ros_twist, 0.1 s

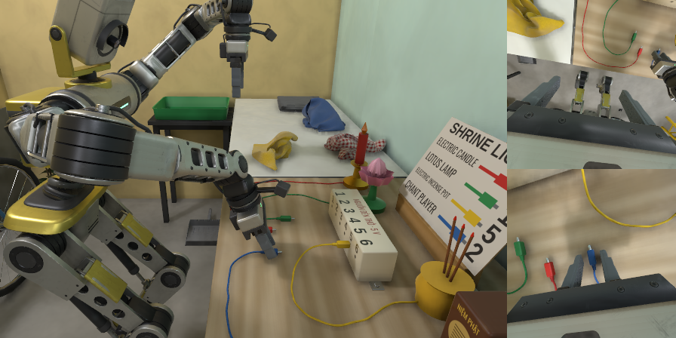R 484 -202 20, 42 1 -91, 5 -100 1, 32. L 393 95 308, 0 0 -100, 0 -100 0, 110. Base. Camera 463 -799 478, -3 91 -41, 100 4 1

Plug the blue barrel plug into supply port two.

right_twist: {linear: {x: 0.000, y: 0.000, z: 0.000}, angular: {x: 0.00, y: 0.00, z: 0.00}}
right_gripper: {position: 0.032}
left_twist: {linear: {x: 0.000, y: 0.000, z: 0.000}, angular: {x: 0.00, y: 0.00, z: 0.00}}
left_gripper: {position: 0.110}
cmd_vel: {linear: {x: 0.000, y: 0.000}, angular: {z: 0.00}}
